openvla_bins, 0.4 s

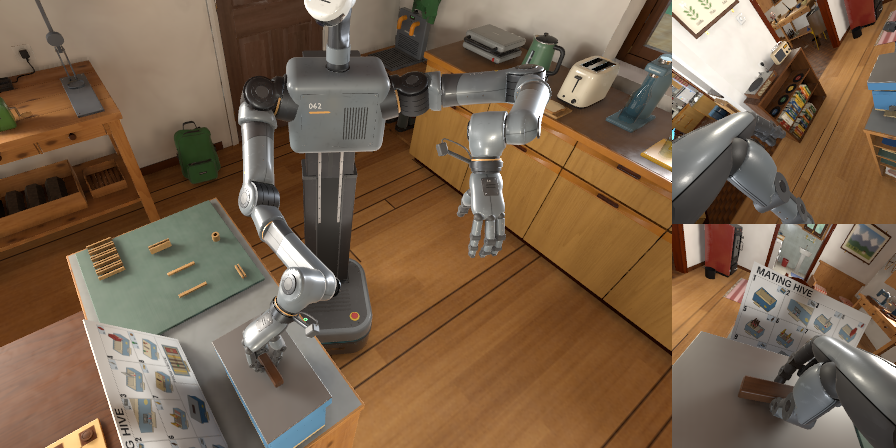R -156 313 899, 4 80 60, -95 22 -22, 7, tips 16 29 123, 25 60 125, 6 45 64, -13 38 59. L 298 16 887, -3 69 73, -9 -73 68, 96, tips 17 13 122, 29 -106 123, 6 -107 125, -18 -107 121. Base. Camera 1088, 3 -69 -73

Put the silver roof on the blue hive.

127 131 131 127 129 132 0 128 128 128 128 128 128 128 128 128 128 128 128 128 128 128 128 128 128 255 128 128 128 128 128 128 128 128 128 128 128 128 128 128 128
